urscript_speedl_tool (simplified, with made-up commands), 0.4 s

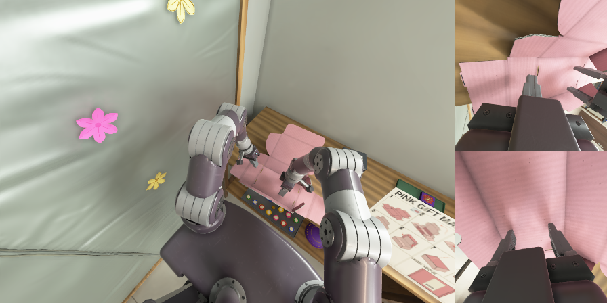R 296 841 332, 0 100 -2, 55 1 84, 70. L 154 823 462, 44 88 -19, 69 -47 -55, 0. Base. Head 39 56. Camera 1629, 0 83 55, 100 0 0

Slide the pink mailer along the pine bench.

right: speedl(in_tool([0.036, 0.010, 0.001, 0.00, 0.00, 0.00]), a=5)
right: rq_move(66)
left: speedl(in_tool([-0.043, -0.014, 0.014, 0.59, -0.13, -0.11]), a=5)
left: rq_move(254)
set_base([0.000, 0.000, 0.000])
set_head([0.00, 0.00])
